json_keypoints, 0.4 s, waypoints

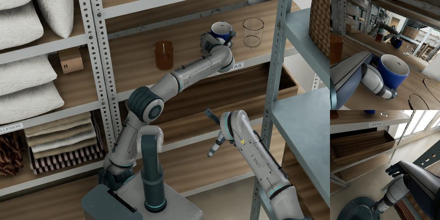R 337 -19 902, -28 32 -91, 96 7 -27, 93, tips 15 -10 122, 21 103 119, 4 105 123, -13 105 119, -28 102 98. L 711 290 954, 86 15 -49, 14 -99 -6, 71, tips 15 0 123, 21 -87 123, 4 -85 123, -12 -81 119, -28 -82 106. Camera -529 -665 2187, 48 50 -72, 68 -73 -5
{"right": {"points": [370.6, -57.1, 1010.9, 283.0, -22.6, 917.5, 391.6, -15.3, 886.8], "thumb": [14.8, -9.8, 122.0], "index": [21.3, 103.4, 119.1], "middle": [3.9, 105.1, 122.9], "ring": [-12.6, 105.4, 119.5], "little": [-28.4, 101.5, 98.4]}, "left": {"points": [607.9, 271.9, 1013.7, 717.0, 245.3, 951.6, 704.0, 335.4, 957.1], "thumb": [15.3, 0.1, 123.1], "index": [20.5, -87.1, 122.7], "middle": [3.7, -84.9, 123.0], "ring": [-12.4, -81.4, 119.0], "little": [-27.6, -81.9, 106.4]}}

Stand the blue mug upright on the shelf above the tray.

{"right": {"points": [370.2, -57.4, 1011.1, 282.6, -22.9, 917.6, 391.3, -15.6, 887.0], "thumb": [14.8, -9.7, 122.0]}, "left": {"points": [610.5, 278.0, 1013.1, 718.6, 259.2, 951.3, 707.4, 334.6, 955.8], "thumb": [15.9, -27.9, 120.1], "index": [20.9, -70.2, 122.8], "middle": [4.1, -77.8, 122.4], "ring": [-12.1, -77.7, 119.2], "little": [-27.7, -81.3, 106.8]}}
